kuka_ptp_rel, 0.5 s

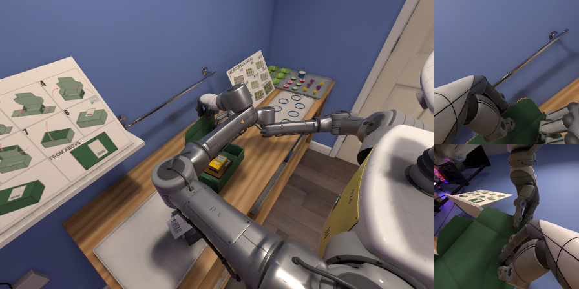R joints 17 56 -34 105 -9 10 63, 650 -219 174, 58 56 -59, 41 43 80, 9, tips 17 38 134, 24 63 136, 7 63 136, -11 62 131. L joints 83 12 -72 93 24 -93 90, 678 -178 268, 35 -2 -94, -94 5 -35, 0, tips 17 -43 133, 25 -57 136, 6 -56 133, -11 -54 131. Torso joints 661. Base. Camera 202 338 762, 46 -55 -69, -80 -60 -5

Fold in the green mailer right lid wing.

R: PTP_REL {A1 7.41, A2 8.17, A3 -9.02, A4 -14.75, A5 3.09, A6 30.60, A7 2.09}
R: GRIP(8.5)
R: SET_ring({ring_x -0.4, ring_y -1.9, ring_z -1.1})
L: PTP_REL {A1 -0.02, A2 0.09, A3 0.04, A4 0.17, A5 -0.01, A6 -0.07, A7 0.02}
